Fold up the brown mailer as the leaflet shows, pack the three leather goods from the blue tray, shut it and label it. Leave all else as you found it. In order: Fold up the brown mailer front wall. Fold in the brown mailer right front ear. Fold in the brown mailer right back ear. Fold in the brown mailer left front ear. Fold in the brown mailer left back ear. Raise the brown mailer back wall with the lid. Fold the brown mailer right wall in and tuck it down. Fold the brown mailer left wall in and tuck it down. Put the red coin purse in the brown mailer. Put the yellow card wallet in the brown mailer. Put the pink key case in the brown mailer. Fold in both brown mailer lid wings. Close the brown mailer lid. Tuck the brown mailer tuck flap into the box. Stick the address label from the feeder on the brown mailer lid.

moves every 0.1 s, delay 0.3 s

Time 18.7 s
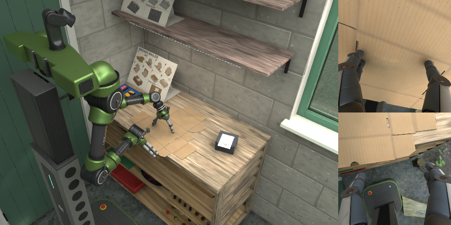C538 R464840591544589513559482422126t500425646i512574647m488574647e409782495 L485847651500600501584501446126t500576645i512427647m488427647e394773625

L489503505
Lt500495502
hold
Li500500499
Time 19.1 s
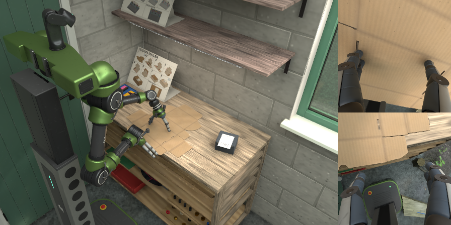C538 R464840591544589513559481422126t500425646i512574647m488574647e409782495 L480847655500600500584500446126t500576645i512425646m488426646e389776626

hold
Li500501500m500500499
R498499501 Lt500495502
hold
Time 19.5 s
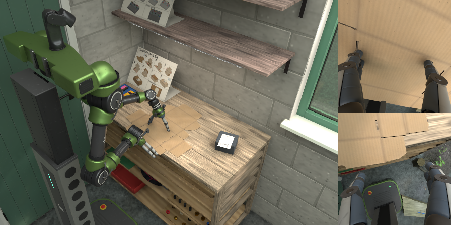C538 R464840591544589513559482422126t500425646i512574647m488574647e409782495 L479847656500600500585500447126t500575646i512425647m488425647e389776626

Lm500501500
hold
Li500502501m500501501
Lt500494502
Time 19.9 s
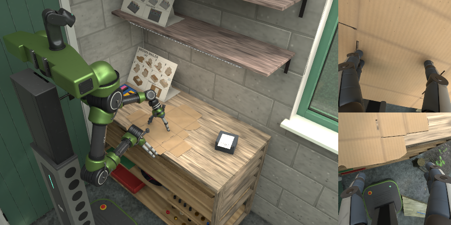C538 R464840592544589513559482422126t500425646i512574647m488574647e409782495 L479847656500600500585500447126t500576645i512425646m488425646e389776626

hold
R500506500 L497504500
R503518500 L498506500m500501501
R506526501499499500500 L499507500i500502501
R509526503 Lm500502501
R510517506 Lm500503501
R511507509 Li500504501m500504501
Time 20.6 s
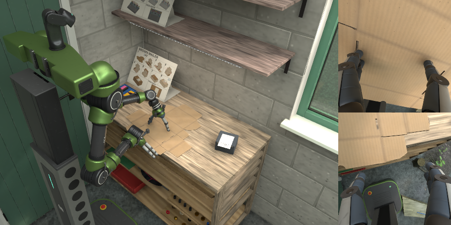C538 R464842592545589513559481422126t500425646i512574647m488574647e409782495 L479847656500600500585500447126t500575645i512425646m488425646e389775626

R510497509 Li500505502
R508490507 Lt500496502m500505502
R506484506
R506479507 Lt500497501i500506502
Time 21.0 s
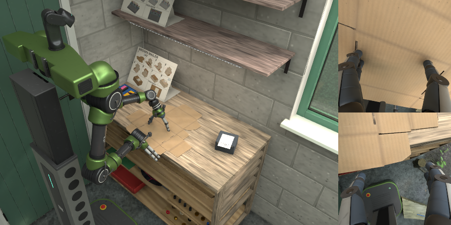C538 R467849593544589512560481422126t500425646i512574647m488574647e409784500 L479847656500600500585500447126t500574646i512424646m488424646e389775626

R509475510 Li500506502m500505502
R512472513 Lm500505502
R516472516t500498499 Lm500506502
R519475519
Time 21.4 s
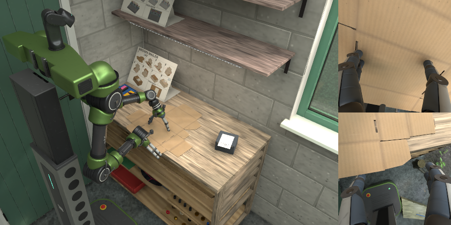C538 R470845595544589512561480423126t500426646i512574647m488574647e410785502 L479847656500600500585500447126t500575646i512425646m488425646e389775626

R521480521t500497499 Lt500496502i500506503
R523486522501502499500t500497499
R524492523t500497499
R524497523
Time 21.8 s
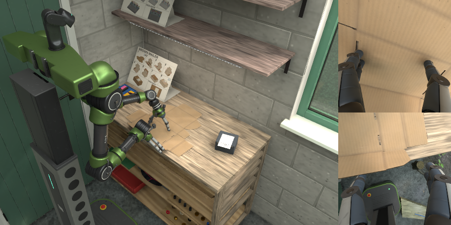C538 R473837598544589512561481423126t500427646i512574647m488574647e412786507 L480847656500600500585500448126t500575645i512425646m488425646e390775626

R523503523
R522510522 Li500506502m500505502
R520517519
R517523516t500501500
